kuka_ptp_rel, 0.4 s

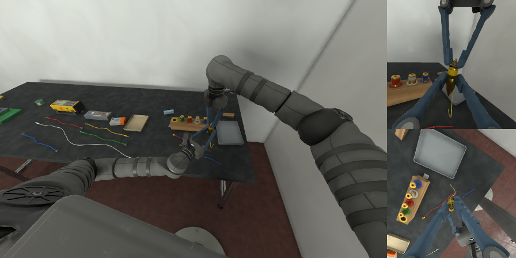R joints 87 1 -79 69 126 -123 -29, 560 76 198, 0 -1 -100, -65 -76 1, 12. L joints 29 44 -70 122 -33 -56 -74, 554 79 148, 93 -37 0, -37 -93 0, 24. Camera 97 24 628, 66 21 -72, 30 -95 0

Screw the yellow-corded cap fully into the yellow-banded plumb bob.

R: PTP_REL {A1 5.85, A2 0.57, A3 -9.22, A4 0.36, A5 3.43, A6 9.71, A7 42.30}
R: GRIP(0.0)
L: PTP_REL {A1 -4.31, A2 -8.22, A3 3.01, A4 -1.01, A5 2.20, A6 -13.74, A7 -2.26}
L: GRIP(0.1)
